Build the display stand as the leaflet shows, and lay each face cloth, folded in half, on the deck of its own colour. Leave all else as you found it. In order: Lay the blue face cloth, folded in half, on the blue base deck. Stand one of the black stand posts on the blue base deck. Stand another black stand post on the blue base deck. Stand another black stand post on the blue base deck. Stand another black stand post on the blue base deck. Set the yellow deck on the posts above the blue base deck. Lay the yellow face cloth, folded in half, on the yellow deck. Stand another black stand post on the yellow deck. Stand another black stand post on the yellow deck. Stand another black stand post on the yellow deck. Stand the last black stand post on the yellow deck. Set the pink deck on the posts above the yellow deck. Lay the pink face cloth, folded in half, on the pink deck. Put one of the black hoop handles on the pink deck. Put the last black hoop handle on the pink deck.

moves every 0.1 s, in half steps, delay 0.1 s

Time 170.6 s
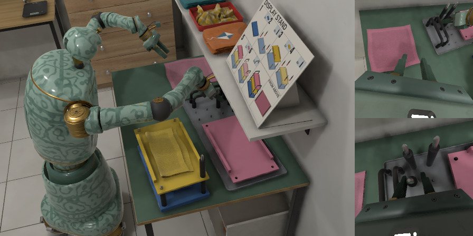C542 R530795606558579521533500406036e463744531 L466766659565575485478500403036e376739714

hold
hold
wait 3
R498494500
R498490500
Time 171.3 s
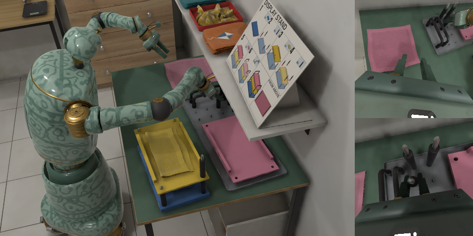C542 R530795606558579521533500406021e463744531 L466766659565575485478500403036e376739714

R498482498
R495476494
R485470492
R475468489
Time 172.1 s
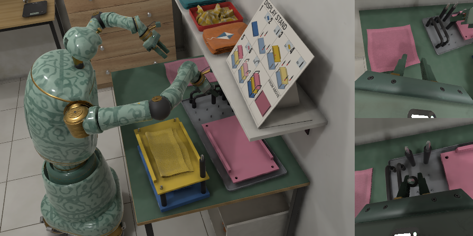C542 R523784602558578521534500406021e463735523 L466766659565575485478500403036e376739714

R461456462500504500500e495472456
R463452458500506500500e493472457
R465452456500506502500
R466452451498508502500
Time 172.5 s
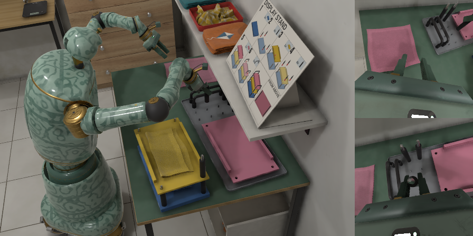C542 R514775594559578519530501405021e462729513 L466766659565575485478500403036e376739714

R469456443498510500500
R475460436500512500500
R480462430500514502500
R484464425500516502500
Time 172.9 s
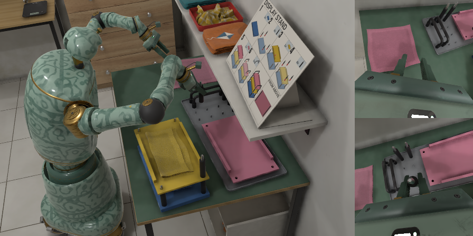C542 R508765582560578515524501403021e459722503 L466766659565575485478500403036e376739714

R483464423500516500500
R483464421498516500500
R481466422498516500500
R481470422500516502500
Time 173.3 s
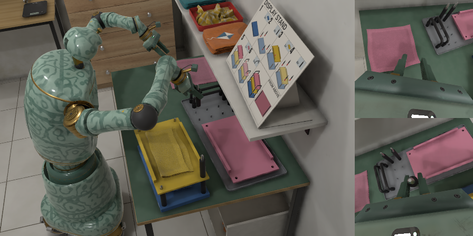C542 R504757565561579508512501401021e453717490 L466766659565575485478500403036e376739714

R479478420500516502500
R475486418498516500500
R470492417498514500500
R468496415500514502500
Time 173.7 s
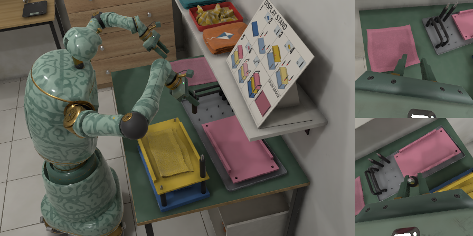C542 R500752548562579501501501400021e445716478 L466766659565575485478500403036e376739714

R468498413500516502500
R470498413500516500500
R470498415498516500500
R468498415498514500500
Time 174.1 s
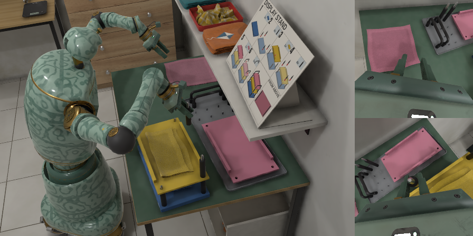C542 R493752529562579495490501401021e435719464 L466766659565575485478500403036e376739714

R468496415500514502500
R468496415500516502500
R468500417498516500500
R469502419498514500500
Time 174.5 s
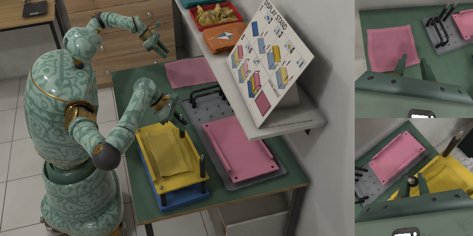C542 R487751513560579489481501402021e423726453 L466766659565575485478500403036e376739714

R471502421500512500500
R471502425500512500500
R472504427498512502500
R472506429498512502500
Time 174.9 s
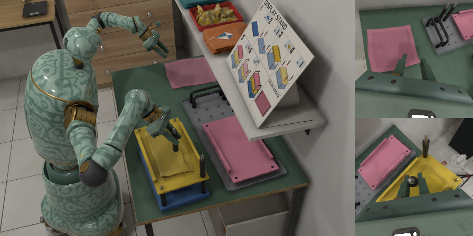C542 R480752493559579483470501405021e412737446 L466766659565575485478500403036e376739714

R472506429498512500500e450538486 Le500500502
R472506429498512500500e444530486 Le502500500
R472506431498512500500e444524488
R475506436500510500500e445518492 Le500496500
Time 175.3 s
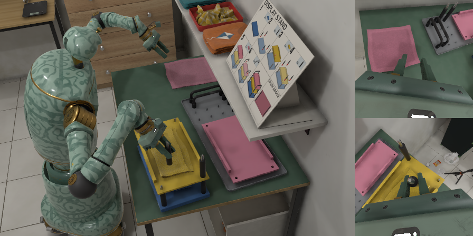C542 R474754478557579477462501407021e401746443 L466766659565575485478500403036e376739714

R478504446500508500500e449512498
R481502454498508500500e457508497
R484500464498506500500e468500500
R487502471500504500500e472502499
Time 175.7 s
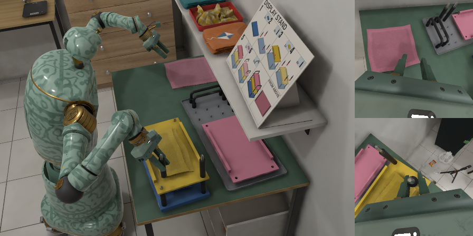C542 R469755465556579473456500410021e390749441 L466766659565575485478500403036e376738714

R492502481e484500502
R495500489500502500500e490494501
hold
hold
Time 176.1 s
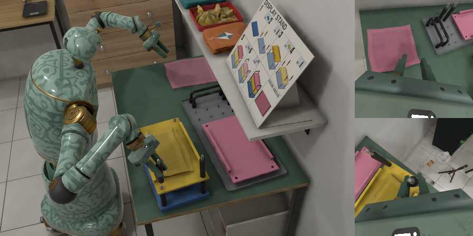C542 R468755461555579472454500411021e385748441 L466766659565575485478500403036e376738714

hold
hold
R498502498
R498506498
R498512498
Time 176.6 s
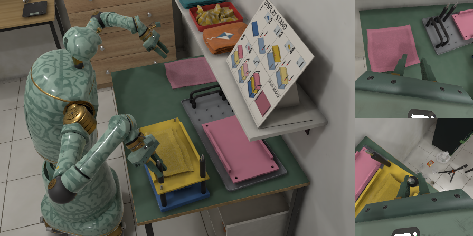C542 R467755460555579472454500411021e385748441 L466766659565575485478500403036e376738714

R498516498e482496500
R498516498e486492502
R498514498e488496501
R498512498e488494501
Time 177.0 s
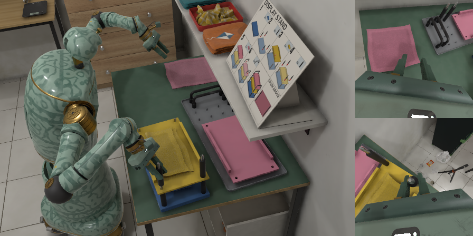C542 R467759460555579472454500411021e382748441 L466766659565575485478500403036e376738714

R498510500
R500510500
R500510500e494496501
R498508500e492492501
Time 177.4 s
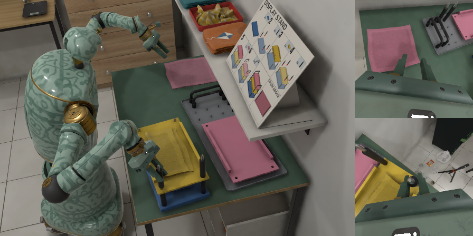C542 R467762460555579472454500411021e380748441 L466766659565575485478500403036e376738714

R498504500e494494501
Re496494500
hold
hold
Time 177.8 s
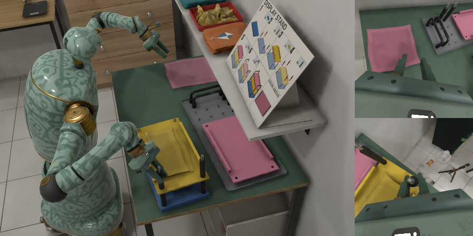C542 R467763460555579472454500411021e379746442 L466766659565575485478500403036e376738714

hold
R500502500
R500504500
R498506498e492492501
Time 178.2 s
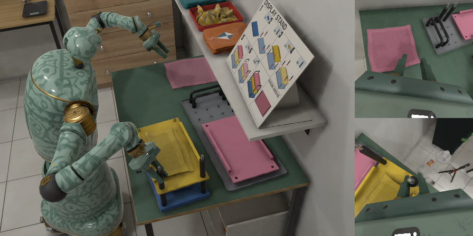C542 R467763460555579472454500411021e378746442 L466766659565575485478500403036e376738714

R498508498e490490501
R500508500e492490501
R500508500e494492501
Re494492501
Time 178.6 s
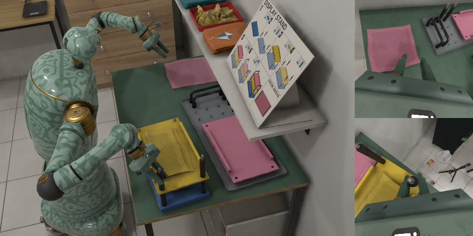C542 R467766460555579472454500411021e377744442 L466766659565575485478500403036e376738714

R498502500
R500504500
hold
hold
R500502498500500500500e496492500
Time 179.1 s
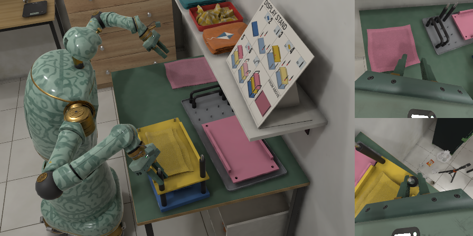C542 R467766460555579472454500411021e376743442 L466766659565575485478500403036e376738714

R500500498500500500515e496490500
Re496494500
R498500500
hold
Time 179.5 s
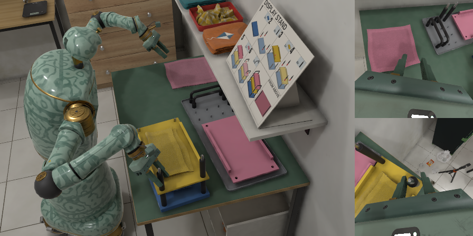C542 R467766460555579472454500411036e376741442 L466766659565575485478500403036e376738714

hold
hold
hold
R498494500
